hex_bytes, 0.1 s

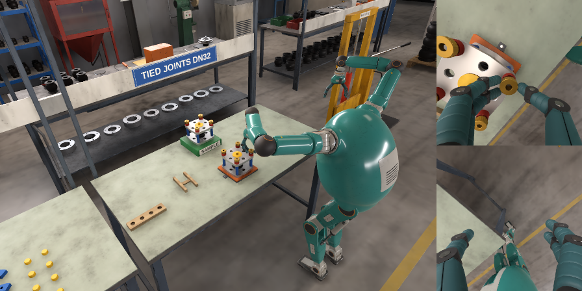R 751 891 1823, 1 100 0, 100 -1 -3, 121, tips 0 -70 145, 12 68 146, -12 68 147. L 139 968 1332, 0 100 1, 94 0 -34, 25, tips 0 21 144, 12 -21 146, -12 -20 146. Base. Camera 1111, -3 57 82, 100 5 0

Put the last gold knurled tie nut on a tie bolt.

8008008008008008000BB800800800800800800800800800806806800806802548CDC800800800800800800800800800800800800
